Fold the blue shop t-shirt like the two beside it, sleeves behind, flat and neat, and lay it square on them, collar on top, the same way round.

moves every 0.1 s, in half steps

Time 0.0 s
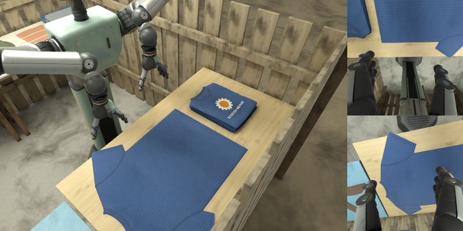C546 R424698422501600500570500571126t500425645i523574647m500574647r477574647e355604406 L467686485499600500430500429126t500576645i523426647m500426647r477426647e498593551

R498500501 L498500501
Rt500503500i500496500m500496500r500496500 L500502503t500496500i500504500m500504500r500504500
R497502502t500507500i500493500m500493500r500493500 L500504503500498500500t500493500i500507500m500507500r500507500
R494504505500498500500t500510500i500491500m500491500r500491500 L501506504500494500500t500490500i500510500m500510500r500510500
R491508507500496500500t500510500i500490500m500490500r500490500 L502508506500492500500t500489500i500510500m500510500r500510500
R489510509500494500500t500509500i500490500m500490500r500490500 L505514506500490500500t500491500i500510500m500510500r500510500
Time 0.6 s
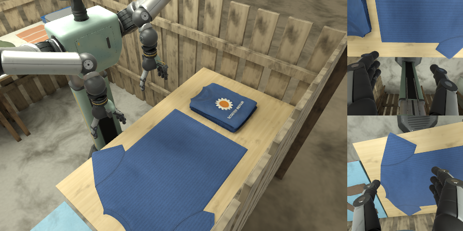C546 R423699423500600500569500572111t500434646i523563647m500563647r477563647e354604405 L467687486499600501433500426111t500566645i523437647m500437647r477437647e499594551

R487512510500494500500t500507499i500489499m500489499r500489499 L506518508500488500500t500493500i500510500m500510500r500510500
R484514512500494500500t500506499i500489499m500489499r500489499 L506520508499486498500t500494500i500511500m500511500r500511500
R480516513500492500500t500506500i500489500m500489500r500489500 L507524509499482498500t500494500i500511500m500511500r500511500
R480520513500490500500t500507499i500490500m500490500r500490500 L509528511500480500500t500493500i500511500m500511500r500511500
R478522514500490500500t500508499i500489500m500489500r500489500 L510528513500478500500t500492499i500511500m500511500r500511500
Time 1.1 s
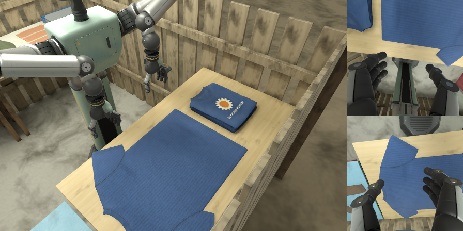C546 R419703426500600500564500577086t500444645i523547647m500547647r477547647e352606404 L469693488499600500444500417085t500556646i523453647m500453647r477453647e501598551

R477524516500490500500t500509500i500489500m500489500r500489500 L511530511500476500500t500491499i500511500m500511500r500511500
R478524517500488500500t500510500i500488500m500488500r500488500 L511534514500476500500t500491500i500512500m500512500r500512500
R476526518500488500500t500510500i500488500m500488500r500488500 L511536514500474500500t500490500i500512500m500512500r500512500
R475530520500488500500t500510500i500495500m500495500r500495500 L514538515500472500500t500490500i500511500m500511500r500511500
R475532520500486500500t500510500i500495500m500495500r500495500e496510495 L514538515499472498500t500490500i500505500m500505500r500505500e512520506
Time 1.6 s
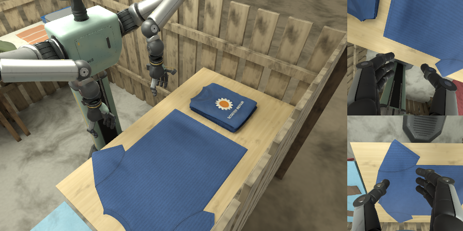C546 R412710430500600500555500584057t500457645i523531647m500531647r477531647e350610402 L473702491499600501466500406056t500544645i523470647m500470647r477470647e506604552

R474534518500486500500t500510500e499510496 L515540516499470498500t500490500i500504500m500504500r500504500e512520506
R474534518500486500500t500511500 L515542516500468500500t500489500e515524506
R476534518500486500500t500508499i500495499m500495499r500495499 L515542516500470500500t500496500
R478536520500484500500t500501500i500499500m500499500r500499500 L517542515499470498500t500492498i500506499m500506499r500506499
R476536521500484500500t500501500 L515542516499468498500t500498500i500501500m500501500r500501500
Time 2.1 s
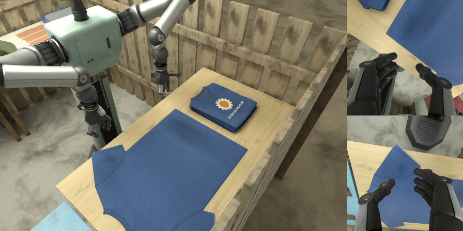C546 R406720435500600500543500590041t500468645i523527646m500527646r477527646e351614400 L478714495499600500494500400040t500533645i523475647m500475647r477475647e509611554

R476538521500486500500t500505499i500498500m500498500r500498500e503540485 L516544518500466500500t500495500
R478538520500486500500t500515497i500493499m500493499r500493499e502546483 L515544516500468500500t500491498i500503499m500503499r500503499
R478540517500484500500t500501500i500501500m500501500r500501500e506536488 L515544516500468500500t500497500i500498500m500498500r500498500
R479538519500484500500t500498501 L515542516500468500500i500498500m500498500r500498500
R480538520500486500500 L515542516499468498500t500502501
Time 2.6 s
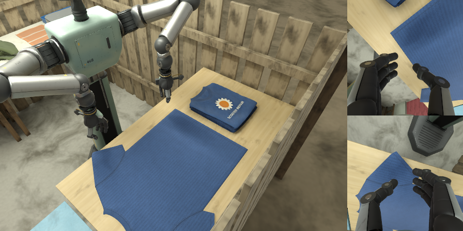C546 R400730440500600500529500596035t500473644i523526646m500526646r477526646e352623397 L482726499499600500526501403034t500526644i523475646m500475646r477475646e513620556

R482538519500486500500 L515542516499470498500
R482538516500486500500e511538491 L515540516500470500500
R482538516500488500500e504546489 L514538515500470500500
R485538517500490500500 L513538513499472498500e511540514
R485536517500490500500 L513536513499474498500e511544517
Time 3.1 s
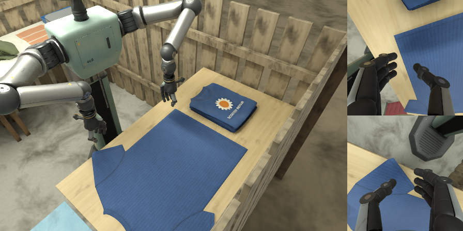C546 R396741444500600500517500598039t500471645i523528646m500528646r477528646e356633395 L486737503500600500552500414036t500527645i523474647m500474647r477474647e516629559

R488534514499490498500e506538495 L513532513500476500500
R490534513499490498500e501550494 L513532513500476500500
R490532513500492500500e502546496 L510530510500478500500
R491528512500492500500 L507526509500480500500
R493524511500494500500 L507522509499482498500
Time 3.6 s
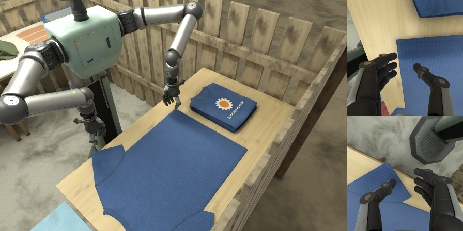C546 R393750447500600500509500600039t500471645i523528646m500528646r477528646e357644394 L490745505500600500569500428036t500527645i523474647m500474647r477474647e517635562

R493522511500494500500 L507522509499484498500e503524510
R493520508502494499500 L506518508500488500500e504528515
R495516507502496499500 L505514506500490500500e503526513
R495512504500498500500 L502510503500492500500
R495508504500498500500 L501506502
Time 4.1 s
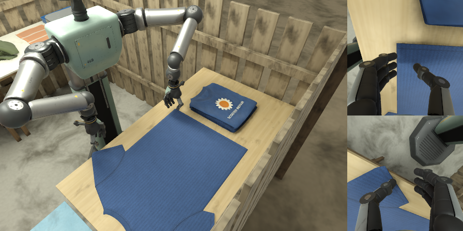C546 R392755449500600500505500600039t500471645i523528646m500528646r477528646e358648394 L491750507500600500577500436036t500527645i523474647m500474647r477474647e518641565

L500504503500498500500
hold
L498500501
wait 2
R502500499
R503500498500498500500 L498502501
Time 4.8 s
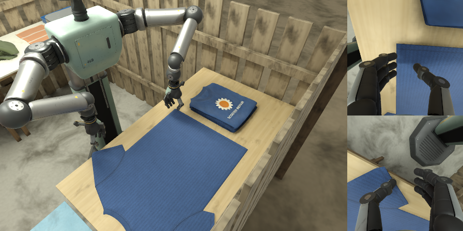C546 R392755449500600500504500600039t500471645i523528646m500528646r477528646e358648394 L492750507500600500577500437036t500527645i523474647m500474647r477474647e518641565

R507502492500494500500 L500504503
R510502487500490500500e490504497 L500508503
R514500482499488498500e484508500 L498510501
R516502478499486498500e482512499 L498510501
R517504474500484500500 L500512503
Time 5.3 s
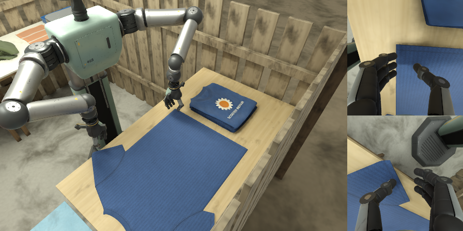C546 R395755445500600500495500600039t500471645i523528646m500528646r477528646e355650394 L492752507500600500577500437036t500527645i523474647m500474647r477474647e518642565

R517504474500482500500 L501514502
R519504475500482500500 L501516502
R517506476500480500500 L502516503
R514506479500480500500 L501516504
R512506483499480498500 L500516503
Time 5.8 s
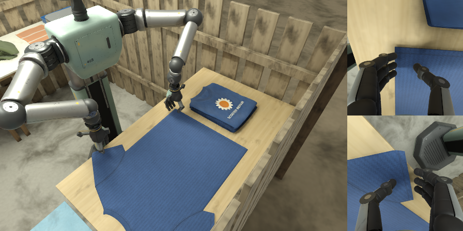C546 R400757438500600500477500597039t500471645i523528646m500528646r477528646e354649394 L493756508500600500577500437036t500527645i523474647m500474647r477474647e518645564

R509508488499484498500 L501516502
R505510491500488500500 L501516502
R504512492 L500514503
R502516496 L500512503
R500516497 L501510502
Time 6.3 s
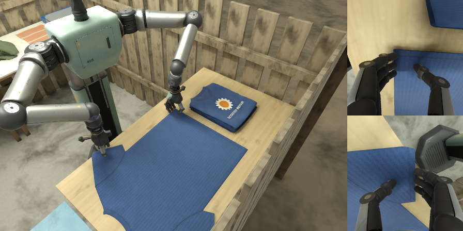C546 R402760435500600500468500595039t500471645i523528646m500528646r477528646e354651394 L493760508500600500577500437036t500527645i523474647m500474647r477474647e518647564

R500514497 L501510502
R499510498 L500508503
R498508501
L498502501
hold
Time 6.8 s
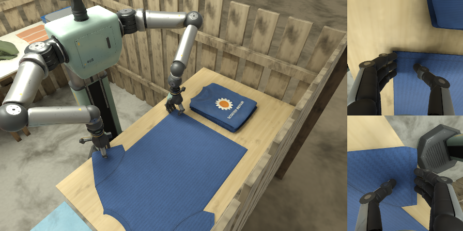C546 R402762435500600500468500595039t500471645i523528646m500528646r477528646e354652394 L493762508500600500577500437036t500527645i523474647m500474647r477474647e518648564

hold
hold
R498504501 L498502501
R498506501 L498504501
L498504501
Rt500499500
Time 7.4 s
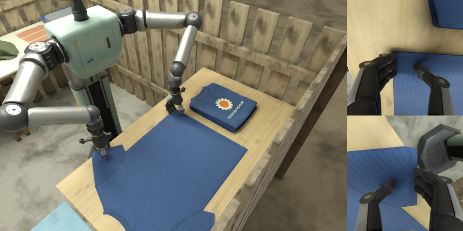C546 R402762435500600500468500595039t500471645i523528646m500528646r477528646e354653394 L493763508500600500577500437036t500527645i523474647m500474647r477474647e518649563

hold
hold
Ri500501501m500501501r500501501 L500502500
L500504500
L498504501
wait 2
R499504498t500503500i500496500m500497500r500496500 L500502500t500497500i500503500m500503500r500503500
R500504497t500505500i500495500m500495500r500495500 L502502499t500495500i500505500m500505500r500505500
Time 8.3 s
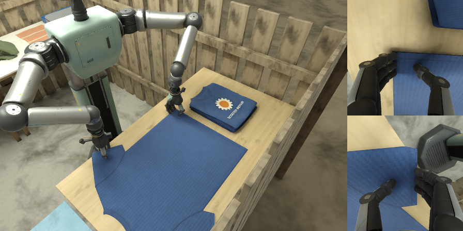C546 R402762435500600501468500595039t500471645i523527647m500527647r477527647e354653394 L493763508500600500577500437035t500527645i523474647m500474647r477474647e518649563

R501504494i500495500m500495500r500495500 L503504498
R501504494t500505500i500495500m500495500r500495500 L503504498t500495500i500505500m500505500r500505500
R501504494t500505500i500495500m500495500r500495500 L503502498t500495500i500505500m500505500r500505500
R501504494t500504500i500495500m500495500r500495500 L503502498t500495500i500505500m500505500r500505500
R501504494t500504500i500495500m500495500r500495500 L503504498t500495500i500505500m500505500r500505500
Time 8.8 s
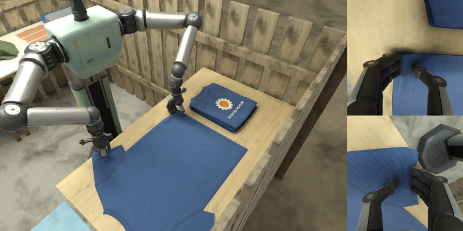C546 R403762433500600500468500595025t500477645i523520647m500520646r477520647e354652394 L494763507500600500577500437021t500521645i523482646m500482647r477482647e518649563

R501504494t500504500i500495500m500495500r500495500 L503502498t500495500i500505500m500505500r500505500
R501504494t500504500i500495500m500495500r500495500 L503502498t500495500i500505500m500505500r500505500
R501504494t500504500i500495500m500495500r500495500 L503504498t500495500i500505500m500505500r500505500
R499504496t500504500i500495500m500496500r500495500 L503502498t500495500i500505500m500505500r500505500
R499504496t500504500i500495500m500496500r500495500e504492499 L504502499t500496500i500505500m500505500r500505500
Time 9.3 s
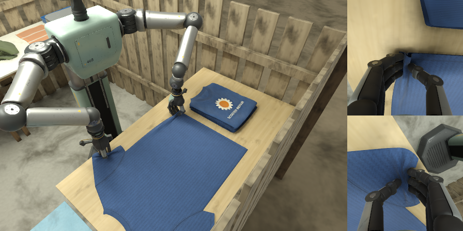C546 R403762432500600500468500595013t500483644i523513646m500513646r477513646e353652394 L496763506500600500577500437008t500514645i523489647m500489647r477488647e518649562

R501504494t500504500i500495500m500496500r500495500e507496502 Lt500495500i500505500m500505500r500505500
R501504494t500504500i500495500m500496500r500495500 Lt500495500i500505500m500505500r500505500
Rt500504500i500495500m500496500r500495500 L498504501t500495500i500505500m500506500r500505500
Rt500504500i500495500m500496500r500495500 L498504501t500494500i500505500m500506500r500506500
Rt500504500i500495500m500495500r500495500 Lt500499500i500505500m500507499r500506500
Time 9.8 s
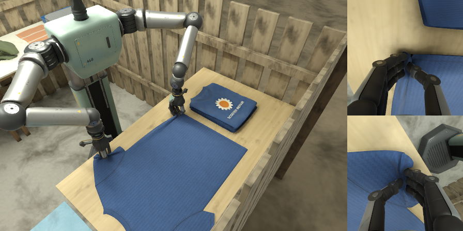C546 R404762431500600500468500595003t500488645i523506647m500509647r477506647e353651394 L496763506500600500577500437001t500511646i523495647m500492648r477495647e518648562

Rt500504500i500495500m500495500r500495500 Lt500492496i500503498m500506497r500504498
Rt500505500i500495500m500495500r500495500 Lt500479490i500509496m500513494r500510495
Rt500506498i500497499m500496499r500497499 Lt500469482i500514493m500519491r500515492
Rt500518491i500491495m500489495r500491495 Lt500468480i500514493m500521490r500515492
Rt500528483i500486492m500483492r500485492
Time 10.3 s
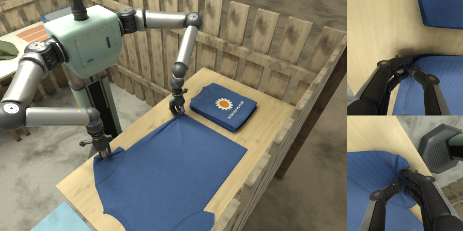C546 R404762431500600500468500595001t500489645i523500646m500508647r477501646e353651394 L496763506500600500577500437000t500508645i523508641m500491648r477504644e518648562

Rt500531480i500485492m500480490r500484491 Li500504498
R498502501i500490495r500487494
R498498501500498500500t500529482m500479491 L500502503
R498492501500496500500i500498499r500493496 L500498503
R502484499500496500500t500526483 L500494503
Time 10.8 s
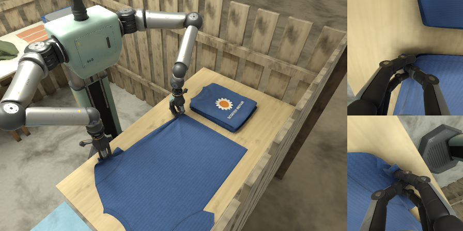C546 R404761430500600500467500594000t500496642i523487639m500512649r477492642e353651394 L496762506500600500577500437000t500507645i523512639m500490648r477505643e518648562

R505474496500496500500t500523485m500475489 L501490502
R506468495500494500500m500474488 L502488499
R508464491500492500500 L503484498
R513460487498492501500t500518488 L505482496r500507496
R517456486498490501500i500499500 L506482495
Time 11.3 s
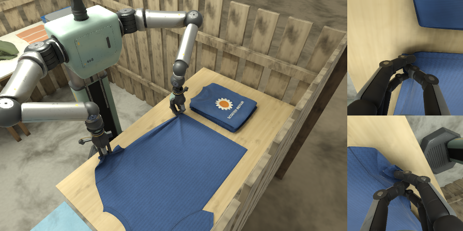C546 R407752428500600500461500592000t500501640i523487639m500514650r477489640e352645394 L497759505500600500577500437000t500507645i523512639m500490648r477506642e518646563

R520454484500488500500m500472487 L508482494
R527452479500484500500e507462502 L511480491
R532448473500480500500 L514478489t500475483m500526488
R538448468500478500500 L517478486
R543454464500480500500 L519480485
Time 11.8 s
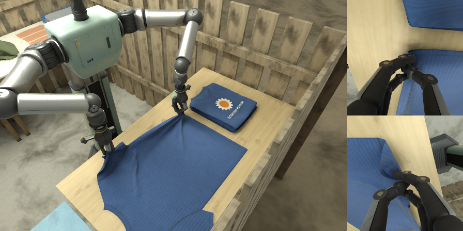C546 R415739421500600500446500584000t500501640i523486639m500514650r477489640e354636394 L501753502500600500577500437000t500502643i523512639m500487650r477507642e518643563

R544462463500480500500 L519484485
R544470465500478500500 L519488485
R543476467500480500500r500497499 L519490485e499490488
R541480465500482500500 L517492486e499488488
R538484468500482500500 L516494488t500478485
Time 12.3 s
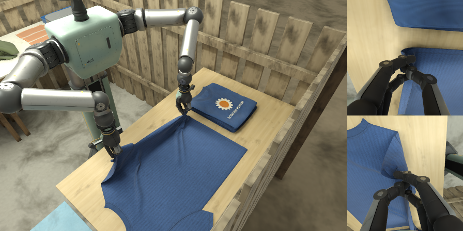C546 R427730411500600501432500573000t500502640i523486639m500515650r477486639e361631396 L506750498500600500577500437000t500500642i523512639m500486650r477510640e518641560

R536488472499484498500e532486508 L513494487m500529487
R532492475499486498500t500517488 L513496490
R526496477499488498500t500518488m500471487 L511498491
R518500484500492500500m500470487 L508500494
R511498489500496500500t500520488m500468487
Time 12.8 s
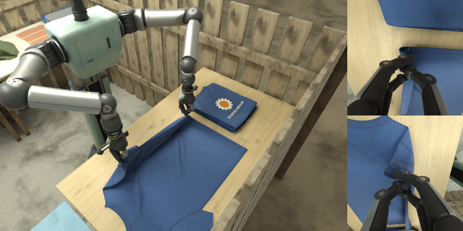C546 R435728405500600500423500564000t500502640i523486639m500516651r477486639e367629398 L510749495500600500577500437000t500499641i523512639m500485650r477511640e518640558

R505498496t500520487m500467486 L500500500
R500500500
hold
Rt500519486
hold
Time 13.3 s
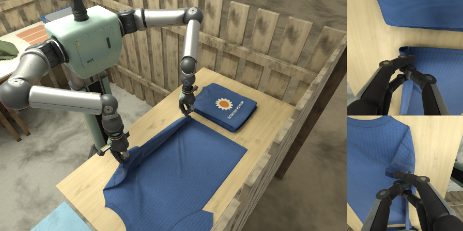C546 R436728404500600500423500563000t500503641i523486639m500517652r477486639e368629398 L510749494500600500577500437000t500499641i523512639m500485650r477511640e518640558

hold
hold
R497500502
hold
hold
R500500500500498500500
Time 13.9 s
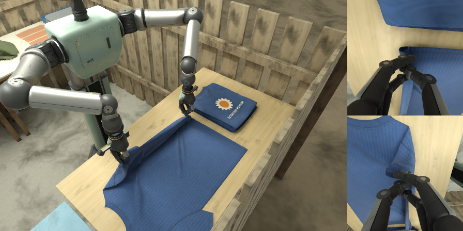C546 R436728404500600500423500563000t500504641i523486639m500517652r477486639e368629398 L510749495500600500577500437000t500499641i523512639m500485650r477511640e518640558

R503502498500496500500 L500500500501500502500
R509504495500494500500 L504500499502500503500
R513506490500492500500 L508502497504500505500
R517510486500490500500 L508504494504500505500
R522512483499490498500 L509504493505500506500
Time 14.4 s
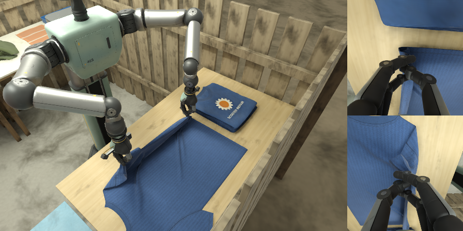C546 R440730401500600501418500557000t500504642i523486639m500517652r477486639e371630398 L512749493496600503577505437000t500498641i523512639m500485650r477511640e517640556

R525514480499488498500 L511504491506500508500
R527516479500486500500 L514506492506500508500i500501500
R527520479500484500500 L515506490509500508500
R528524478499482498500 L515506490509500508500
R530526477499482498500 L513508490507500509500
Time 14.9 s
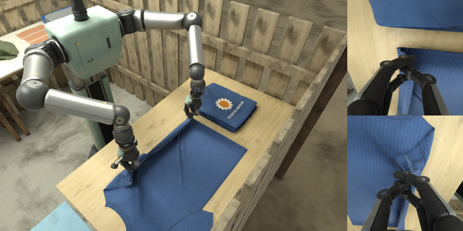C546 R448736395500600500411500545000t500504641i523486639m500518652r477486639e379633400 L516751491488599510576516437000t500498641i523513639m500485650r477511640e516642548

R530526477500482500500 L514508492509498511500
R531528478500482500500 L514510492507498509500
R530530477499482498500 L514510492506500508500
R527532479499482498500 L512510493508500507500
R527534479499482498500 L511510491508500507500
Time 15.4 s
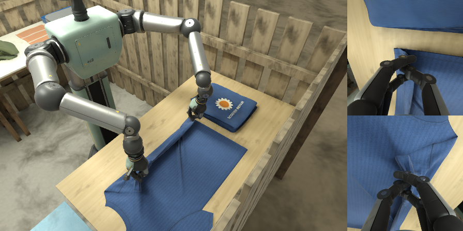C546 R456744389500600500404500529000t500504641i523486639m500517652r477486639e390638404 L519754488479596517575527440000t500498641i523513639m500485650r477511640e514645537

R526536482500484500500 L511510491506500508500
R524534482500486500500 L511510494506500508500
R520532487499486498500 L508512497505500506500
R516528488499488498500e525534516 L505510496504500505500
R513524490499490498500e526536517 L505506496504500505500
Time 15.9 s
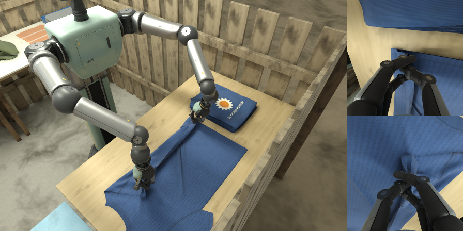C546 R462753384500600500401500516000t500505641i523486639m500518652r477486639e399647410 L522756486473594522573535441000t500498641i523513639m500485650r477511640e510649527

R511520491499492498500e524530514 L505506496504500505500
R508516494497494500500e519524511
R503512498498496501500e512520509 L498506501503500500500
R502500499
R498498501
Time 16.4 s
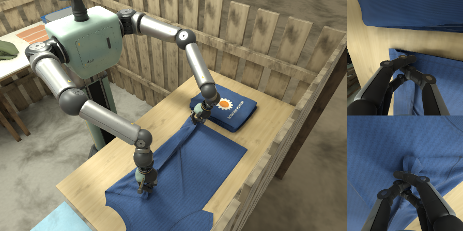C546 R464756383500600500401500512000t500504641i523486639m500518652r477486639e403652412 L523757486471593524572537442000t500498641i523513639m500485650r477511640e507652522

hold
hold
hold
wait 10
R498502501 L498502501
R500506503 L498504501
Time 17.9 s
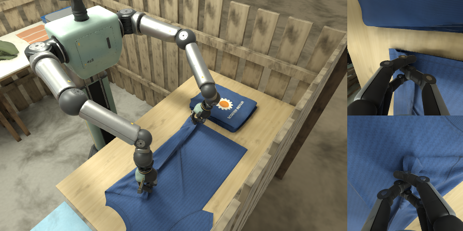C546 R464756383500600500401500513000t500505641i523486639m500518652r477486639e403652412 L523758486471593524572537442000t500498641i523513639m500485650r477511640e507652522

R500508503 L497506500
R500508503 L497506500
R500508503 L496506501
R500506503 Lr500502499
L498502501
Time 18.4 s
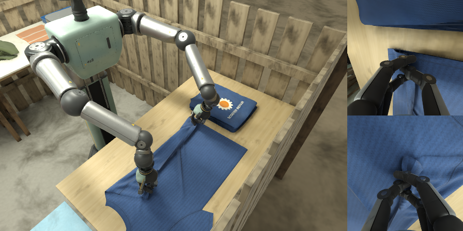C546 R465758383500600500401500513000t500504641i523486639m500518652r477486639e403654413 L522759486471593524572537442000t500498641i523513639m500485650r477511640e507653522

hold
hold
hold
Lt500501499
Lt500518503
Lt500519504
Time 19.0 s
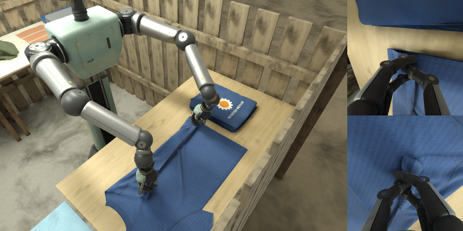C546 R465758383500600500401500512000t500505641i523486639m500518652r477486639e403654413 L522759486471593524572537442000t500506642i523513639m500492649r477512639e507653522

Lt500521505
Lt500523503
Lt500521501
Lt500519499
hold
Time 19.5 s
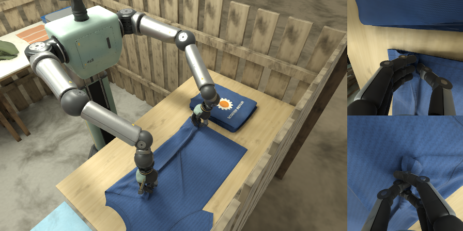C546 R465758383500600500401500512000t500504641i523486639m500518652r477486639e403654413 L522759486471593524572537442005t500537646i523513639m500514638r477513639e507653522

hold
hold
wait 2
Rt500503496
Rt500489501
Rt500487501
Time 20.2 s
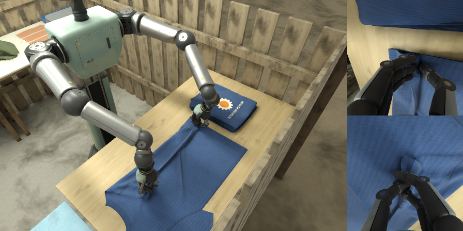C546 R465758383500600500401500512000t500501641i523486639m500514652r477486639e403654413 L522759486471593524572537442010t500542645i523513639m500515637r477513639e507653522

Rt500487501
Rt500487500
Rt500485501
Rt500481502
Rt500476502
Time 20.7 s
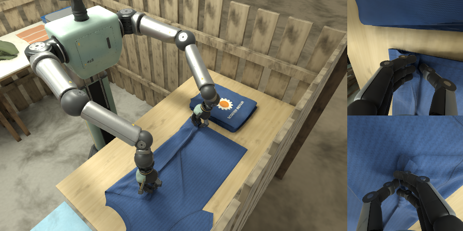C546 R465758383500600500401500512000t500476644i523486639m500494644r477486639e403654413 L522759486471593524572537442010t500542645i523513639m500515637r477513639e507653522

Rt500481501
hold
hold
hold
hold
L498502501
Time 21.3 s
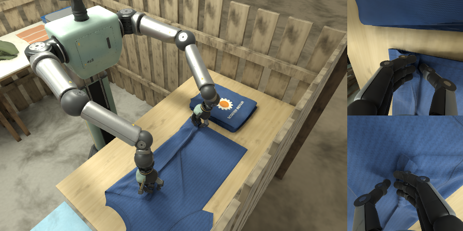C546 R465758383500600500401500512008t500458645i523486639m500483637r477486639e403654413 L522759486471593524572537442010t500542645i523513639m500515637r477513639e507653522

L498504501
L498506501499500498500
L497510502496500498500
L497512502496500498500
L497512502498500497500
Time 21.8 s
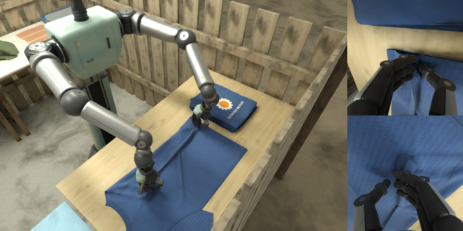C546 R465758383500600500401500512008t500458645i523486639m500483637r477486639e403654413 L523760485473594521573534441007t500539644i523513639m500515637r477513639e508653524

R498502501 L497512502
L498512501499500498500
L503512498499500498500
L506510495499500498500
L511508491499502498500
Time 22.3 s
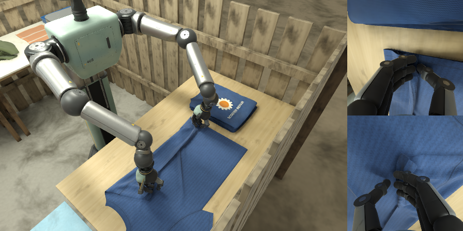C546 R464758383500600500401500512008t500458645i523486639m500483637r477486639e403654413 L524761484476595519574531440003t500535644i523513639m500515637r477513639e509653525

L514508489499502498500
L516508488499500498500
L516508488
L514508489499500498500
L513506490
